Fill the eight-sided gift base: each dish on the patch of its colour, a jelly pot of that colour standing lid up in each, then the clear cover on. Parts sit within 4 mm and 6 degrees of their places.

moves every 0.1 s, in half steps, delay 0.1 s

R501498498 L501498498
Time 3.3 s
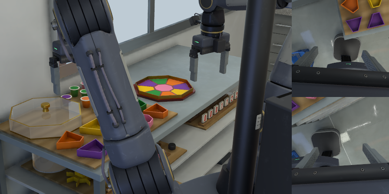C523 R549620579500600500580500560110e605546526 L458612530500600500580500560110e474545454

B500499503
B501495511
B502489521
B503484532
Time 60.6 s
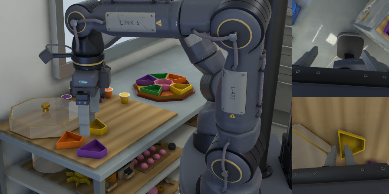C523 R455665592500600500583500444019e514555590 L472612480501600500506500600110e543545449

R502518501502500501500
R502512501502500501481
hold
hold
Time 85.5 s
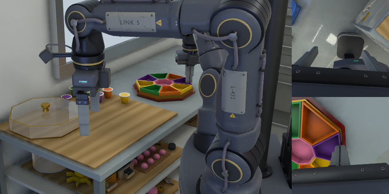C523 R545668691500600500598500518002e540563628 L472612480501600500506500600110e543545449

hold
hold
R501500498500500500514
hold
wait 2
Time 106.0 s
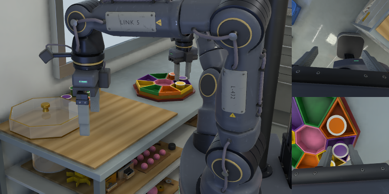C523 R538665690500600500587500550040e541561627 L472612480501600500506500600110e543545449

hold
hold
hold
R501496498502500501504
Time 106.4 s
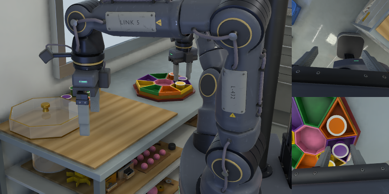C523 R538665690500600500587500550048e541561627 L472612480501600500506500600110e543545449

R500482497
R495468494
R476464482500496500500
R452468468500492500500
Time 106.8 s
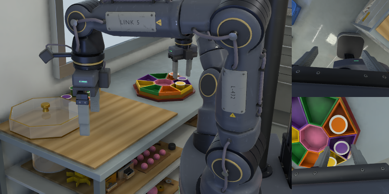C523 R537661689499600500587500550052e542559625 L472612480501600500506500600110e543545449

R421480452500488500500
R399492441500486500500
R388498432500484500500
R385498430500484500500
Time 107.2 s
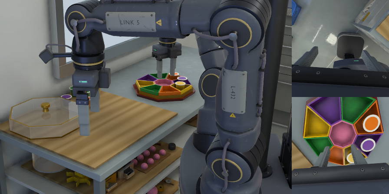C523 R518657679500600500581500558052e541555618 L472612480501600500506500600110e543545449

R382498430500482500500
R382498430500482500500
R387498431500484500500
R384498428500484500500
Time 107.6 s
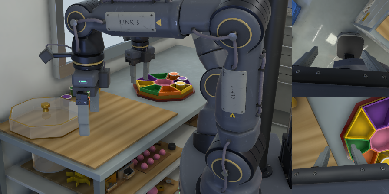C523 R492657663500600500573500568052e535554614 L472612480501600500506500600110e543545449

R384498428500482500500e440516479
R385500430499482502500
R388498432499484502500
R390498436499484502500
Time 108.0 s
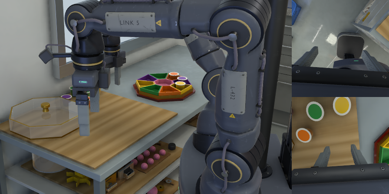C523 R466657648500600500563500577052e523557610 L472612480501600500506500600110e543545449

R410500446500488500500
R433504459500490500500
R461512475
R487516490
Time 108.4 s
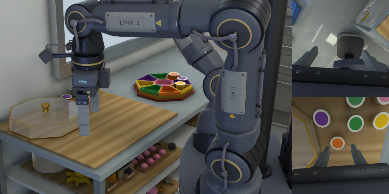C523 R448658637501600500556500583052e511563606 L472612480501600500506500600110e543545449

R497510498
hold
R503500500
hold
hold
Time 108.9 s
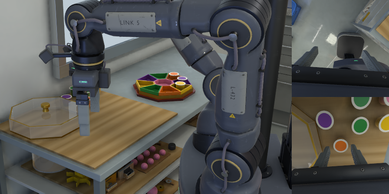C523 R447660636500600500556500583052e509565606 L472612480501600500506500600110e543545449

R501502498
R501510498
R503520500
R502524501
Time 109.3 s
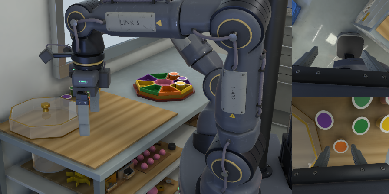C523 R447662636500600500556500583052e508565606 L472612480501600500506500600110e543545449

R502520501
R502512501502500501485
R503506500
hold
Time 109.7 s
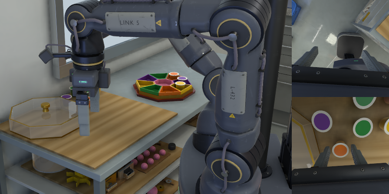C523 R447666637500600500556500583052e507567606 L472612480501600500506500600110e543545449

hold
hold
hold
R503496500
R509484502500498500496
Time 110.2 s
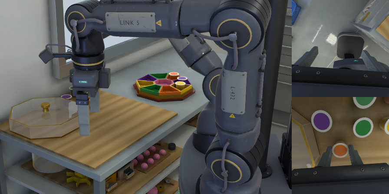C523 R447667637500600501556500583040e507567606 L472612480501600500506500600110e543545449

R519470505
R545454517500494500500
R572448528500490500500
R598464537500488500500
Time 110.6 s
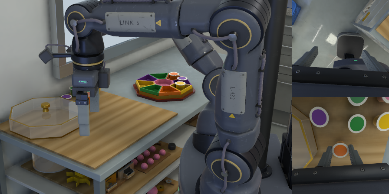C523 R452661639500600501554499584040e512563607 L472612480501600500506500600110e543545449

R613486544498486499500
R619496546498486499500
R619498546500486500500
R620498547500486500500
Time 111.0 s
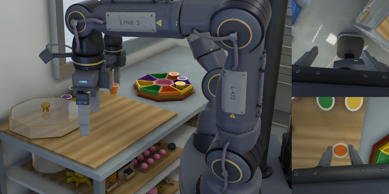C523 R475656648500600500545500589040e528555610 L472612480501600500506500600110e543545449

R619498546500486500500
R622498548501484498500
R619498546501484498500
R610498541500488500500
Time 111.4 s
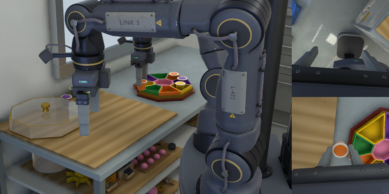C523 R501656658500600500535500594040e543551612 L472612480501600500506500600110e543545449

R596502536500490500500
R571514526500492500500
R539524515500494500500
R518526506
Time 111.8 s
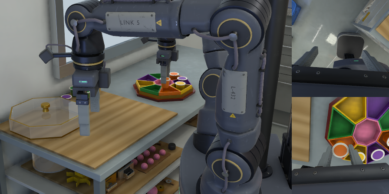C523 R521658666499600500527500596040e549550612 L472612480501600500506500600110e543545449

R506520499
R501512498
hold
hold
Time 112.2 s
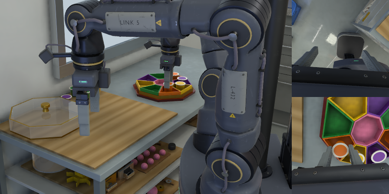C523 R523663667500600500526500597040e547552614 L472612480501600500506500600110e543545449

hold
R501502498
R503508500
R503510500
R501508498500500500510
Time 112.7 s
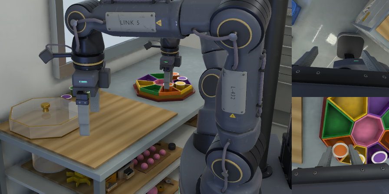C523 R523664668500600500526500597040e546552615 L472612480501600500506500600110e543545449

R501504498500500500508
hold
hold
hold
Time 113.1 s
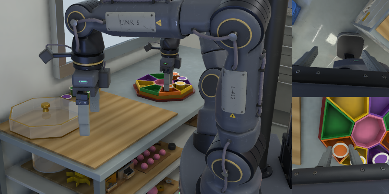C523 R523665668500600500526500597042e545552615 L472612480501600500506500600110e543545449

hold
R501496498500500500504
R500484497
R491472498500502500500
R468464498500506500500
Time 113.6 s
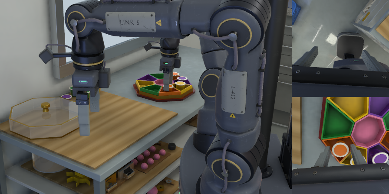C523 R523664668500600500526500597052e546552615 L472612480501600500506500600110e543545449

R440464499500508500500
R410478499500512500500
R387492499500516500500
R380500499500516500500
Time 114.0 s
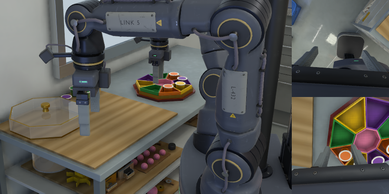C523 R510657668500600500532500595052e543552614 L472612480500600500506500600110e543545449

R374498500500516500500
R374498500502518501500
R374498500502518501500
R377500499502516501500
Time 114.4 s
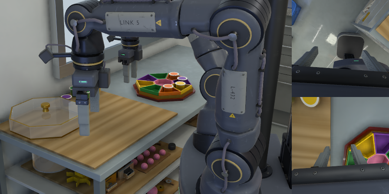C523 R483657668500600500544500590052e527559617 L472612480501600500506500600110e543545449

R386500498500514500500
R408502498499512502500
R436504499500510503500
R467510500
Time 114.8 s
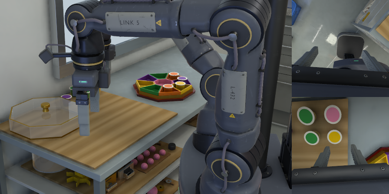C523 R458658667501600499554500584052e511571618 L472612480501600500506500600110e543545449

R488514499
R498510499
hold
hold
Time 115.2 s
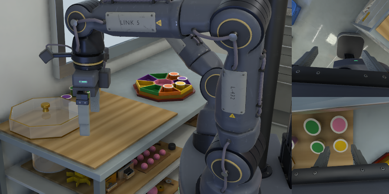C523 R453660667500600500556500583052e508574618 L472612480501600500506500600110e543545449

R503498500
hold
hold
R503498500
hold
R503498500
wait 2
R501504498
R501510498
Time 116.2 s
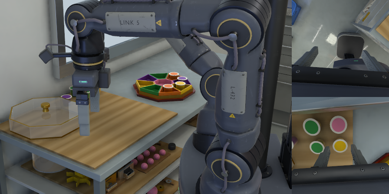C523 R453660668500600500556500583052e508574619 L472612480501600500506500600110e543545449

R503518500
R503524500
R501522498
R501512498500502500485
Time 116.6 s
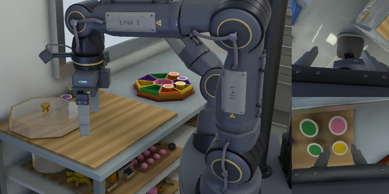C523 R453665668500600500556500583052e507576619 L472612480501600500506500600110e543545449

R501504498
hold
hold
hold
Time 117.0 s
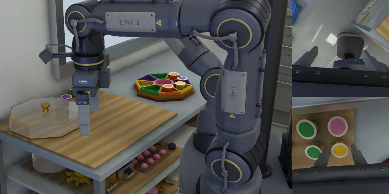C523 R453667668500600500556500583052e507576619 L472612480501600500506500600110e543545449

hold
R503496500
R507486500500498500496
R518472503
